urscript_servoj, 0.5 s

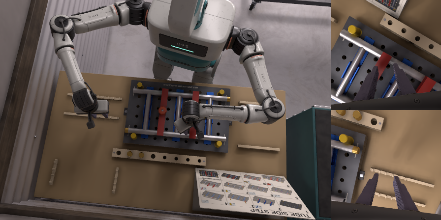R joints 114 47 -108 90 -74 90 22, 500 -271 951, 1 0 -100, 34 -94 0, 40. L joints 97 32 -86 107 93 -100 -56, 435 134 932, 7 10 -99, 77 -64 -1, 40. Torso joints 294. Base. Camera 659 95 2110, -23 -8 -97, -30 95 -1
servoj([1.9898, 0.8135, -1.8824, 1.5791, -1.2939, 1.5672, 0.3773]) # right
rq_move(175) # right
servoj([1.6962, 0.5663, -1.4951, 1.8617, 1.6200, -1.7538, -0.9694]) # left
rq_move(175) # left
set_torso([0.294])
set_base([0.000, 0.000, 0.0000])

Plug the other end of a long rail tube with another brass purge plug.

servoj([1.9900, 0.8117, -1.8826, 1.5775, -1.2917, 1.5698, 0.3798]) # right
servoj([1.7636, 0.1019, -1.6824, 1.6236, 1.2159, -1.6750, -1.2231]) # left
set_base([0.000, 0.000, -0.0002])
